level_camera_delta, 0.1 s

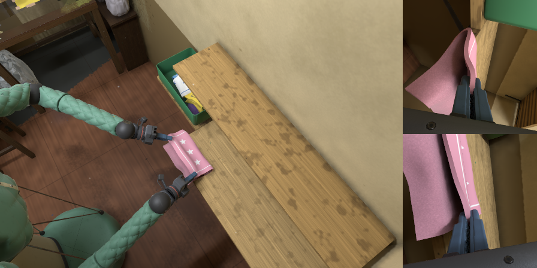R -56 1262 401, 64 36 68, 25 -93 26, 3. L -176 1261 585, 93 35 -6, 35 -94 -2, 3. Base. Camera 2079, -2 90 43, 100 2 0

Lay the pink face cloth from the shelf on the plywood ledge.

R494501496501500499502 L493502496500500499499 B500500500
